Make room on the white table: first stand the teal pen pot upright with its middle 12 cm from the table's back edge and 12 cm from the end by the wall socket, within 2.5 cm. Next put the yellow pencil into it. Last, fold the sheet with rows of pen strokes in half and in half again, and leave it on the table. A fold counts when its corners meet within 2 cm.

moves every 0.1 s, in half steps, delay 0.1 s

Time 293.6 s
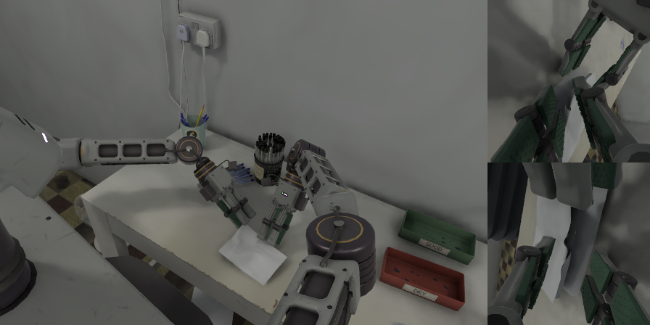C539 R526681402461574445543567560042e545611336 L508674414566558453548419466022e372634421

R489496478493502504500 L495482489
R489498478492502507500 L496486493
R490500480492500507500 L498490494
R491500484493500506500
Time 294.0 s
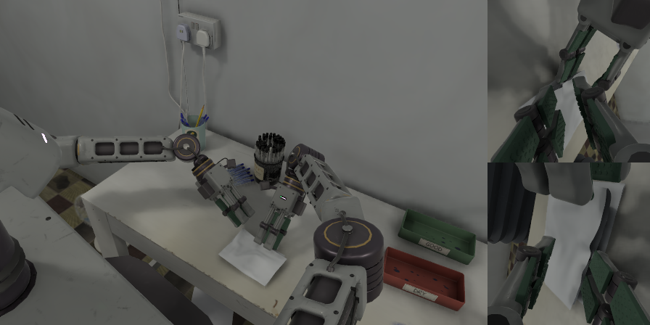C539 R524681398458569442541572556042e547612334 L507671413566559453548419466022e371633421

R492498488495500504500
hold
R498496494
hold
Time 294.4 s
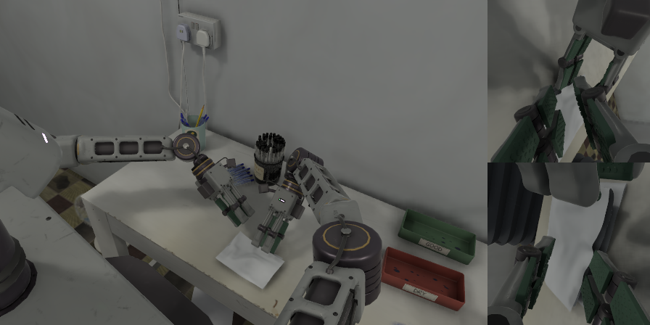C539 R522682396456566439539575553042e546613334 L507671413566558453548419466022e371633421

hold
L496502499499500498500
R501498496 L490508501499500496503
L484518503496500495500e490504495
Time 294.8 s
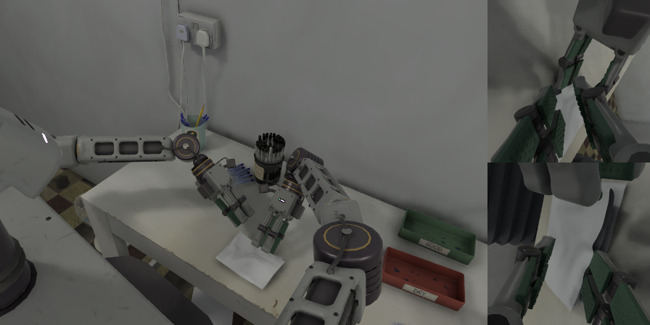C539 R522682396456566439539575553042e547613334 L507671413566558452547419466022e370633420

R499498496 L480526504493500492500
L484534503493500492500
R499498496 L492532500496500495500
L502526493
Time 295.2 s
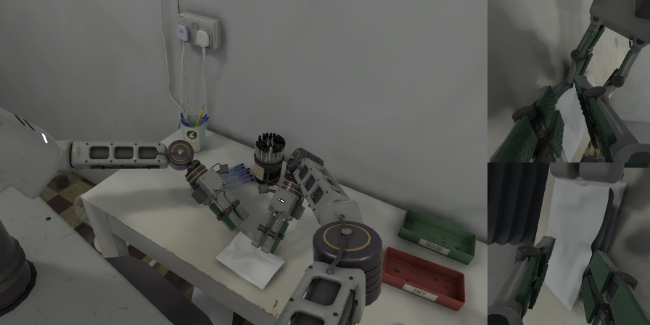C539 R522682396456566439539575553042e547613334 L503677414569552450543415469025e366635418

L512518490
L517508487500500500500
L517498487
L513492488
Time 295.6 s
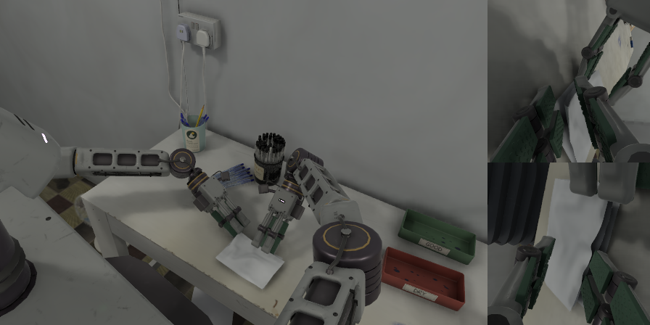C539 R522682396456566439539575553042e547613334 L505682413570551450542414470025e368638418

L508488491
L504488493
L502490493
hold
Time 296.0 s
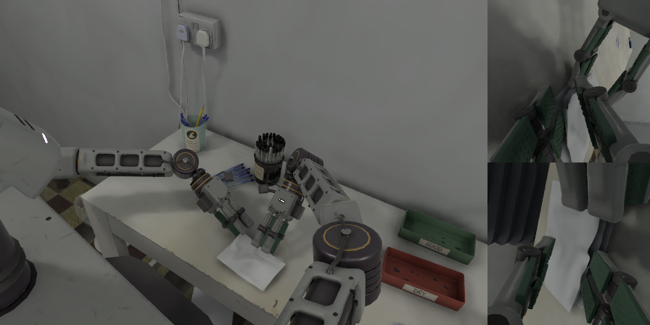C539 R522682396456566439539575553042e546613334 L507681411570551450542414470025e370638418

L498498499500500500475
L496500499
hold
L499498496
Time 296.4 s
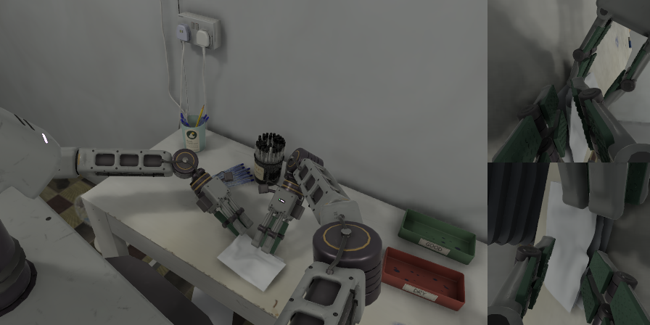C539 R522682396456566439539575553042e546613334 L507681411569551450542414470010e369638418

hold
hold
hold
hold
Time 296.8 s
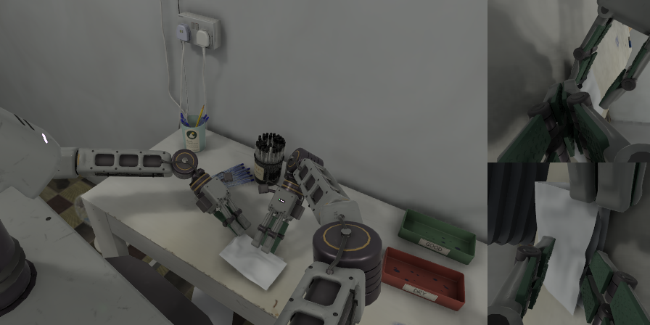C539 R522682396456566439539575553042e547613334 L507681411569551450542414470001e369638418

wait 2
R501496498
R502496499 L499496498
R502496501 L499494498499500498500
R504496501 L501490498496502495500
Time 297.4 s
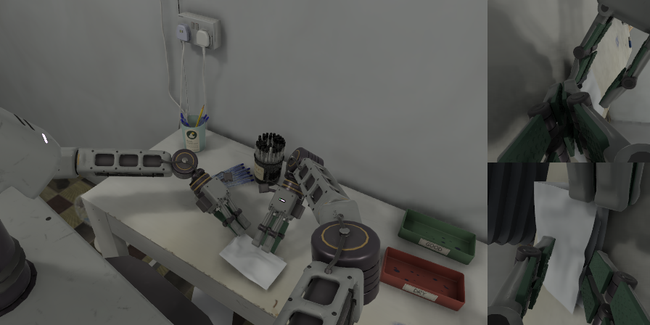C539 R522682397456566439539575553042e546613334 L507681411570551450542414470001e369638418

R504496501 L502486499495504491500
L502482499493506490500
L504480499491508490500
R499496496 L504480499490506488500
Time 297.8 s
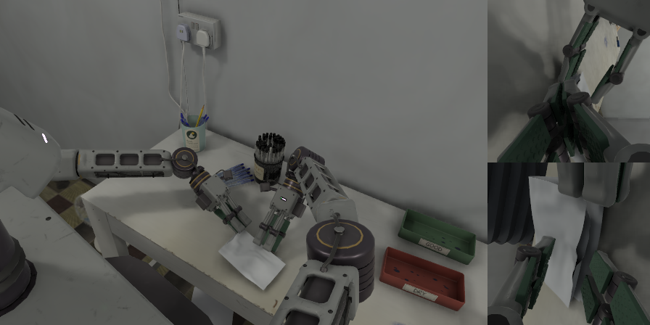C539 R523682398456566439539575553042e544614335 L507678411571544445535410473001e369639417

L502482499493504490500
L499488498496504495500
hold
L501496498499500498500
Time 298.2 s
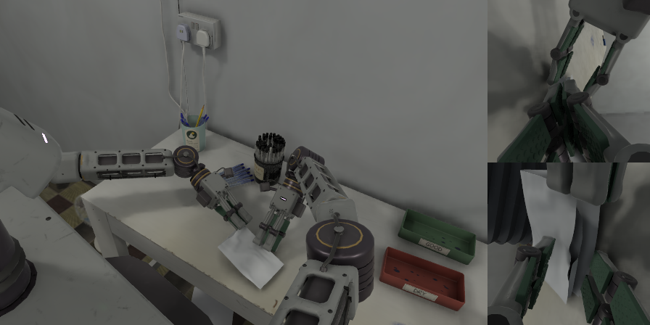C539 R523682398456566439539575553042e544614335 L507675411571538440529407476001e371642416

hold
hold
hold
R499494496504498505500 L501492496
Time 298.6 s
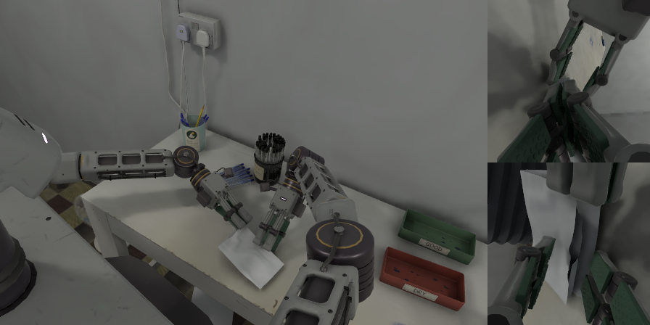C539 R523682398456566439539575553042e544614336 L507675412571537440528407476001e371642416

R497492497507496510500 L501488496
R494490500511494517500 L499484498
R492490500514494521500 L499482498
R496490499511496517500 L499482498
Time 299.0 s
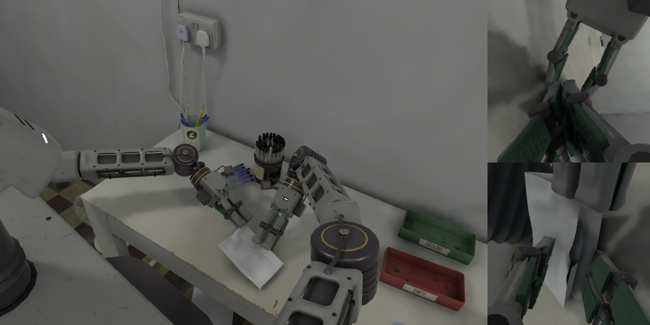C539 R522680398452565442530575559042e546614335 L507673411571537441528407476001e370641416

R498492499508496512500 L499486498
R497494497
R497496497502500501500
R499496496
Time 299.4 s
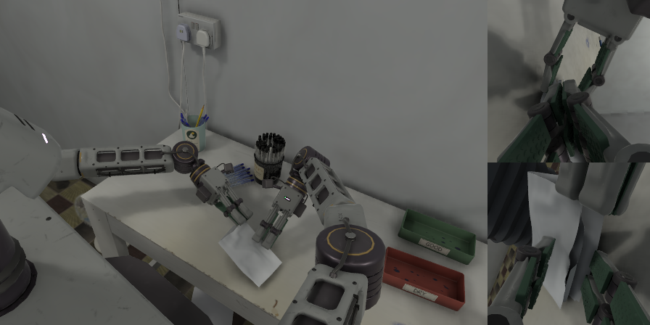C539 R522680399448564444523574564042e547614333 L507671412571537440528407476001e370641417

hold
R501496496501500502497
R499496496499502504497
R496496495500502506500
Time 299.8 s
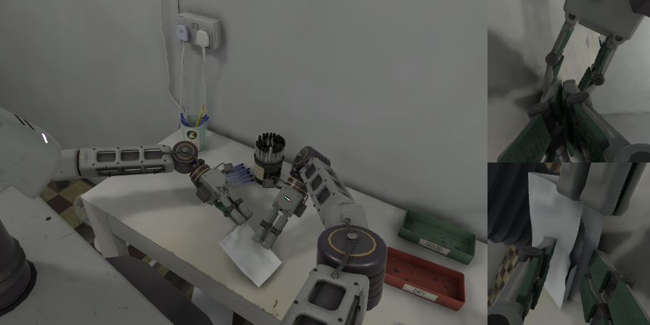C539 R522679399447564444522574564039e548614333 L507671412571537440528407476001e370641417

R494494495499504511500
R494492493498506515500
R493494490500504515500
R492494488501504510500
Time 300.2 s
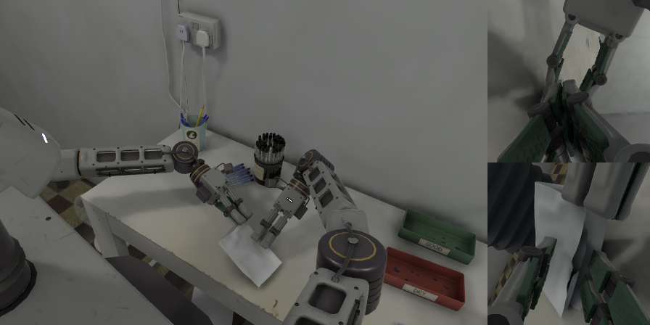C539 R520679399440558446517576562039e548617332 L507671412571537440528407476001e370641417

R489496484 L501496496
R491498484499500502500
R494498487
R495498491500500500500
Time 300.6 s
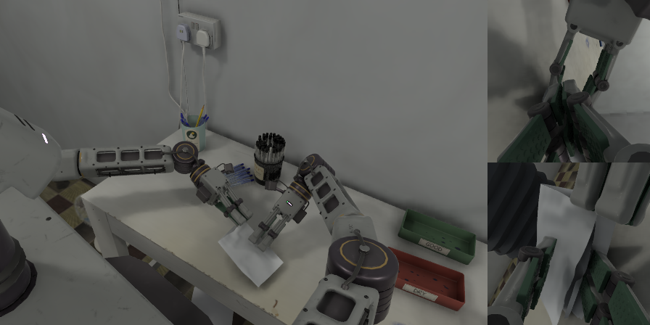C539 R519679396437556446515577562039e551617330 L507671411571537440528407476001e370641417

hold
hold
hold
hold
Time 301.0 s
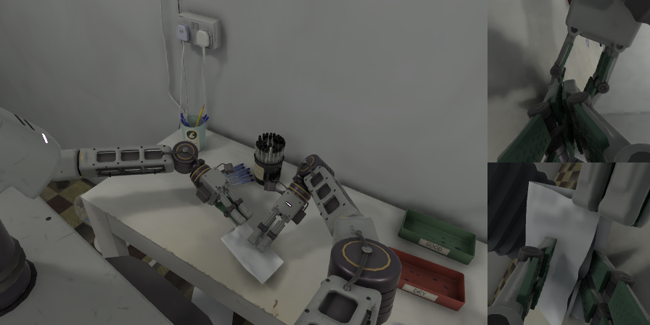C539 R518679396437556446515577562039e552617329 L508671411571537440528407476001e370641417

hold
R499496496499500502500
R501494496500498506500
R501494496498498507500
R499494496498498507489
R497498497
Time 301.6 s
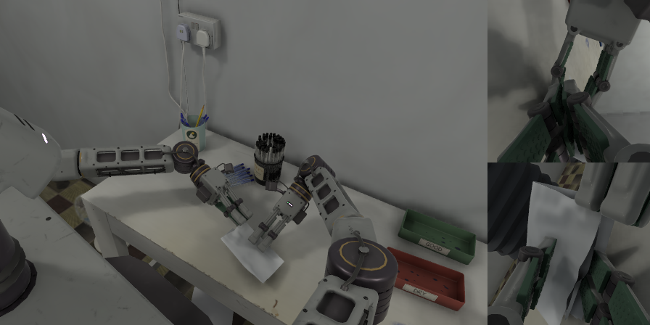C539 R519678396436553445512578561039e551618330 L507671411571537440528407476001e370641417

R497502497499500502479
R499502496
R498500494
hold
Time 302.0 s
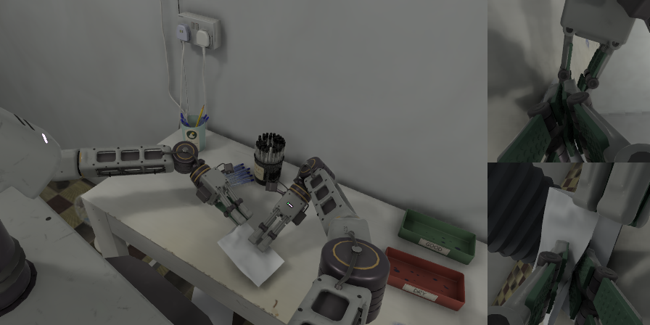C539 R518679396435551444510579560014e549620331 L507671411571537440528407476001e370641417

R499498496502500499493
R499498496502500499493
hold
R501496496500500500495
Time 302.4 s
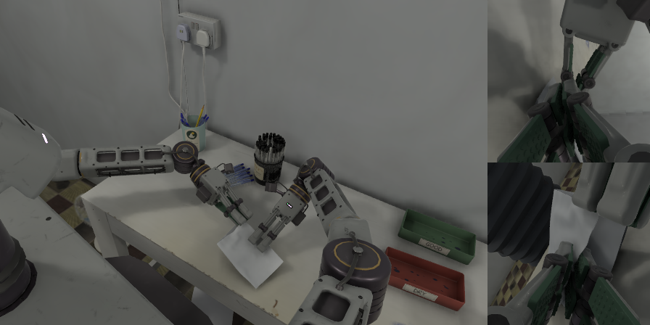C539 R518679396435552444510579561004e549620331 L507671411571537440528407476001e370641417

hold
hold
hold
hold
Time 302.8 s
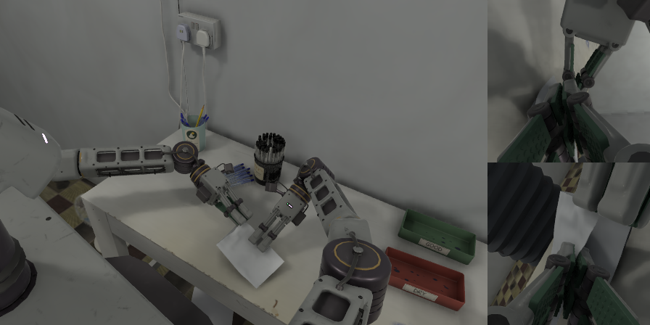C539 R518679396435552444510579561001e549620331 L508671411571537440528407476001e370641417

hold
hold
L499498498500500500519
hold
hold
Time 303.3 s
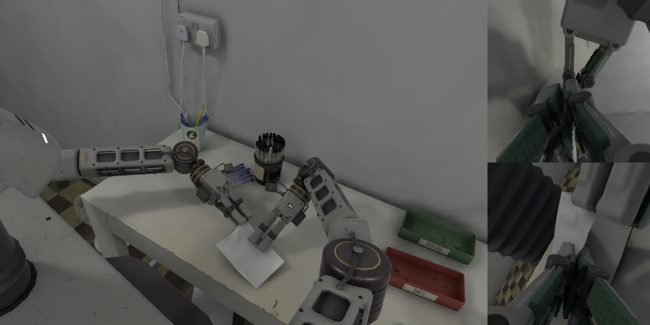C539 R518679396435552444510579561001e549620331 L507672411571537440528407476010e370641417

hold
R499496496499500498500 L498496499502500501500
R501496498496500493500 L492494500503498503500
R501494498490500486500 L483492505506498507497
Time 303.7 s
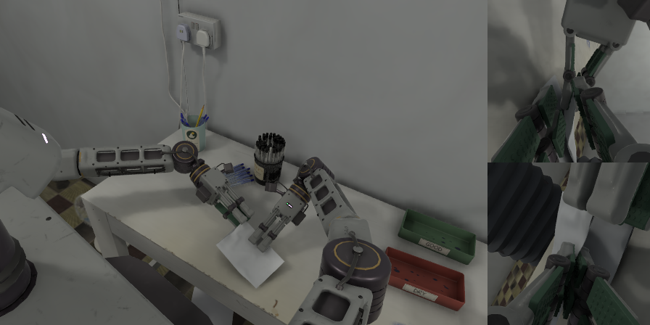C539 R518679396435552444511579560001e549620331 L507671412571538441529407476021e370640417

R501492498486500479500 L474490512507496510500e484470509
R501492498484500475500e465480529 L470496513510496514492
R501494498485500477500e459472531 L472504510513496515500
R504492499488500481500e456474534 L475510507513496515500
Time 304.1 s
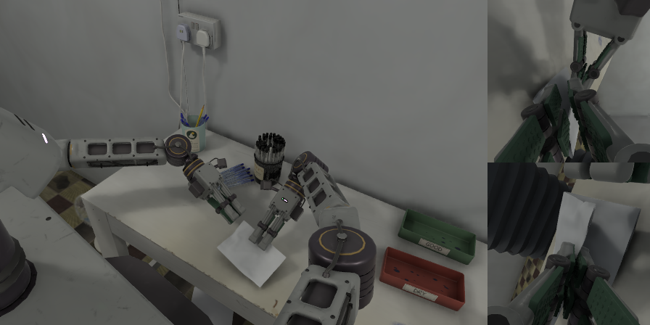C539 R518678396444555438524583551001e545617334 L501671414569548446537412471012e365634418

R503492497489500484500e457478525 L475518507513496517500
R503492497492500488500e459484525 L475526507514496521500
R503494497495500491500e467492516 L478524504514498519500
R501496496 L486516502510498514503
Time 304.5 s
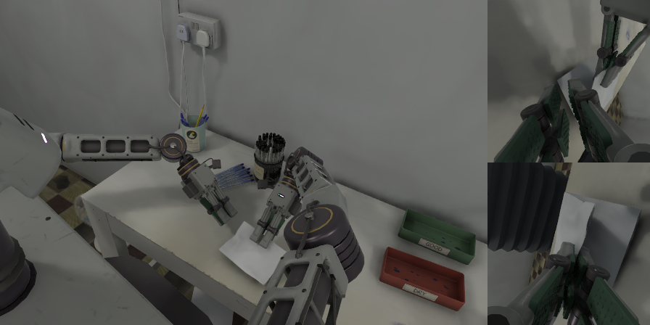C539 R519678397450556434533583545001e538610340 L496676417563562454550421464012e362629419

L492508500507498508503
L498502499503500503494
L499496498
hold
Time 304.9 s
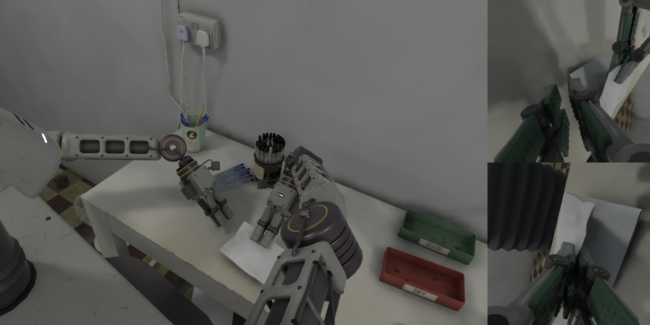C539 R519678397450556434533583545001e537609340 L494678417560567457554426461009e362628419

R498496494
hold
hold
L512500497499502498491
L526504496496502495500
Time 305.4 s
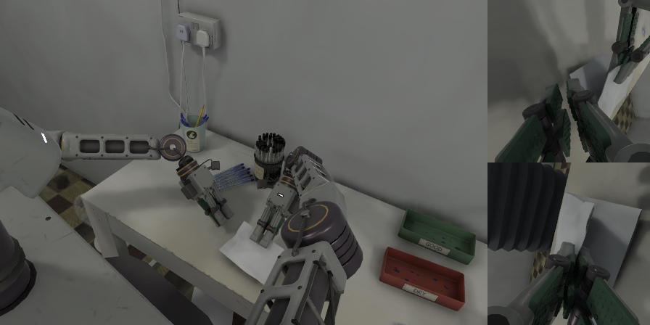C539 R519678397450556433533583545001e537609340 L494678417561567456554425461009e362628419

L538508493494502493500
L545510489494502493500
L541510484496500495500
L533512478
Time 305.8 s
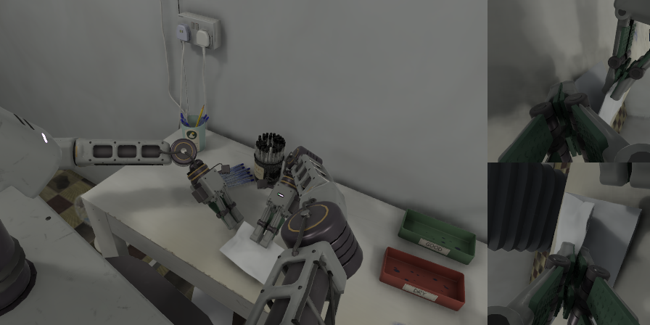C539 R519678397450556433533583545001e537609340 L503681416563562452550421463000e369633420

L515514475
L501516475
L493516477
L492512479
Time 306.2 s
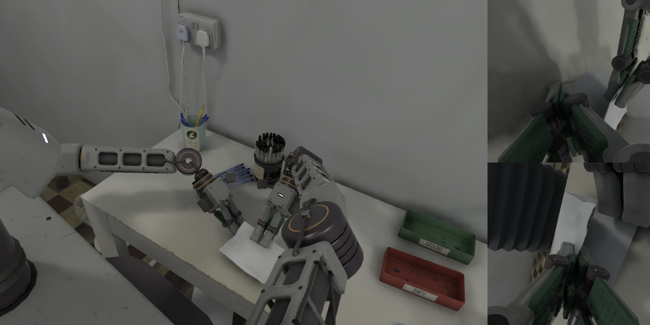C539 R519678397450556433533583545001e537609340 L506685411563561453549421463000e372636420

L494508487
L498508492
hold
hold
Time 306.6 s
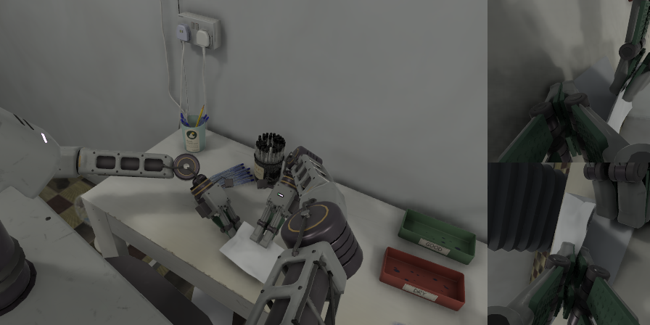C539 R519678397450556433533583545001e537609340 L505687409563561453549421463000e370637419

hold
R497502497502498499500
R496508499503494497500
R492514502507492496500
R489518505507490496500
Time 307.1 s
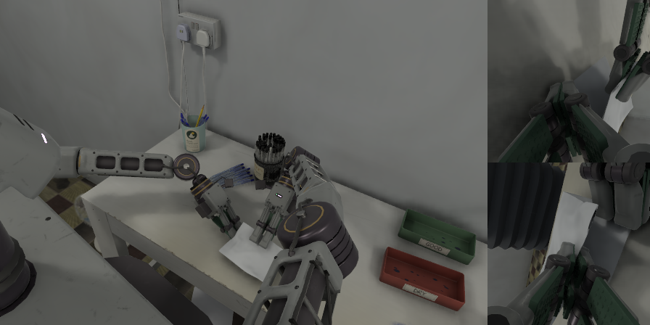C539 R518679397453558433533582547001e535610341 L505687409563561453549421463000e370637419

R493520504505490494500
R492520502505490496500
R496518499504492499500e452524514
R497514497502494499500e451522510
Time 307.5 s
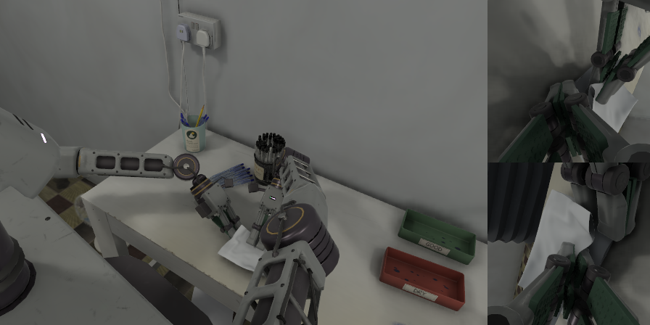C539 R517685399460561432531579553001e529614343 L505687409564561453549421463000e370637419

R499508496e465520508
R498504494e480516502
hold
hold
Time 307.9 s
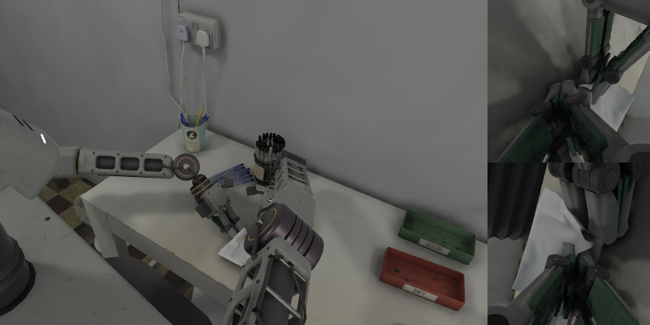C539 R517687400461562432530579554001e523616345 L505687409564561453549421463000e370637419

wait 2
R500498494501500498500
R501498496505500496500
R501498496509502495500
R500496494511502495500e539458492
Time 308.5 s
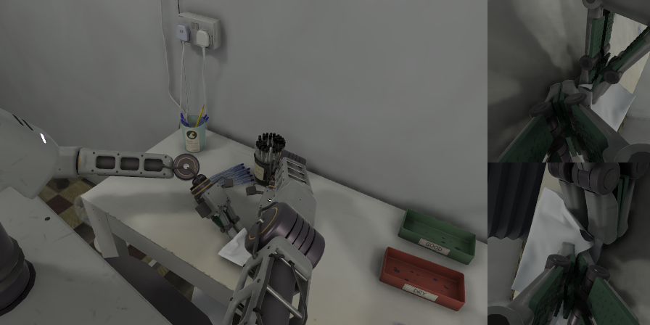C539 R517687400462563432531578555001e524614345 L505687409564561453549421463000e370637419

R500498494510500493500
R501500496509500495500
R499500496 Le509490508
Le508480512
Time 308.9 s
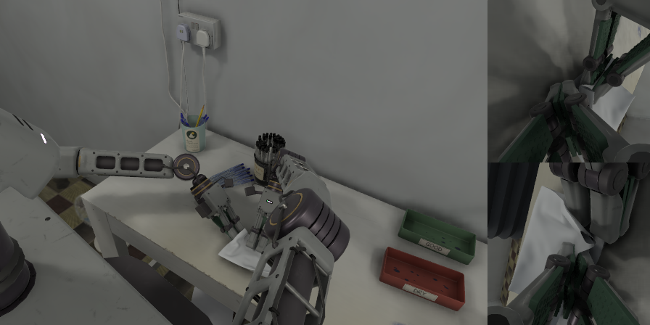C539 R516687399464569437534573560001e531605343 L505687409564561453549421463000e370637419

Le508476514
Le510476514
Le510478512
Le510478512
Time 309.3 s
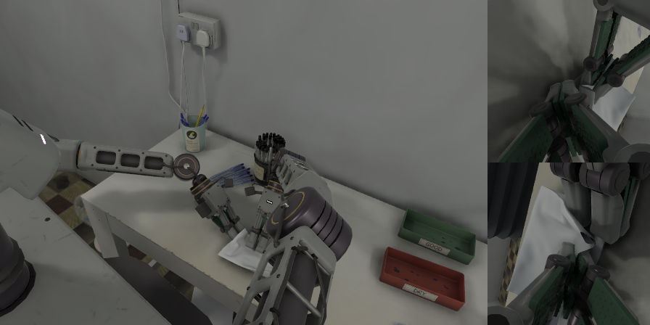C539 R516687399464569437534572560001e531604343 L505687409564561453549421463000e371631422

Le510478512
Le512478511
L499502496e509478510
Le511480509
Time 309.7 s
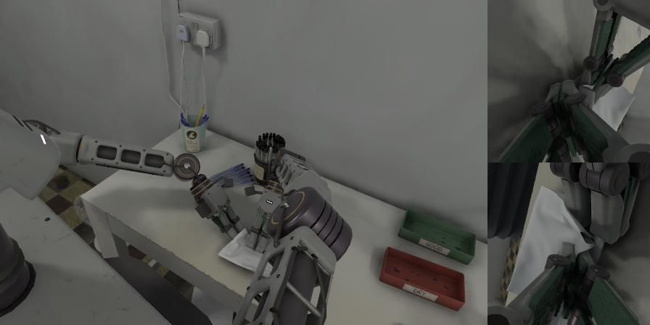C539 R516687399464569437534572560001e531604343 L505687409564561453549421463000e372626424

Le511480509
Le514476511
Le515478510
Le513480509
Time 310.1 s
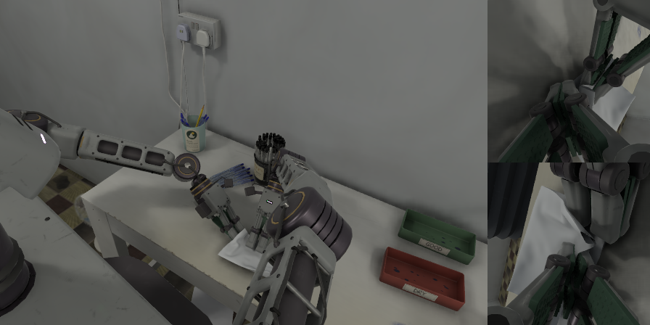C539 R516687399464569437534572560001e531604343 L505687409564561453549421464000e373620426

Le511482507
R501502496e501516498 L496500499
R501504496e500520500 L488496503501500504500
R501506496e496520501 L474492512504496505500
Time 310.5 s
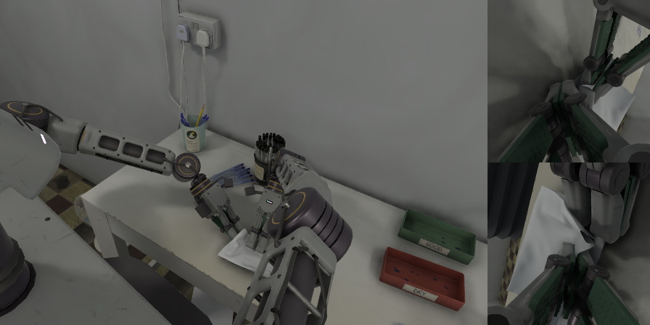C539 R516687399464569437534572560001e532605343 L505687409564561453549421463000e374616427

L461486518507492508500
L455482517508486512500
L455480509506482515500
R499506496 L462476497507480517500
